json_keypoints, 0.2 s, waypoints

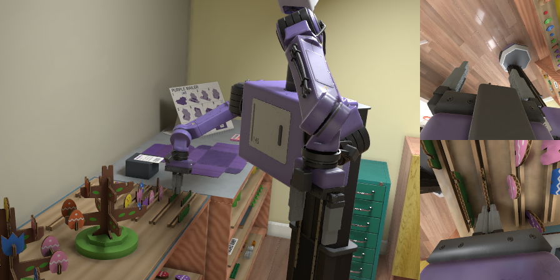R 184 -514 825, 11 13 -98, 75 -66 0, 5. L 333 483 1149, 0 0 -100, 0 -100 0, 94. Base. Camera 922 1194 1560, -44 -86 -27, -90 44 6
{"right": {"points": [170.3, -530.1, 942.7, 174.4, -505.7, 824.6, 193.2, -522.2, 824.5]}, "left": {"points": [333.0, 483.2, 1269.5, 333.0, 426.3, 1149.4, 333.0, 540.3, 1149.5]}, "base": [0.0, 0.0, 0.000]}

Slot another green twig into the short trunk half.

{"right": {"points": [170.3, -529.7, 947.1, 176.3, -507.5, 828.9, 191.4, -520.6, 828.9]}, "left": {"points": [333.9, 482.9, 1269.6, 334.0, 426.0, 1149.6, 333.9, 540.0, 1149.7]}}
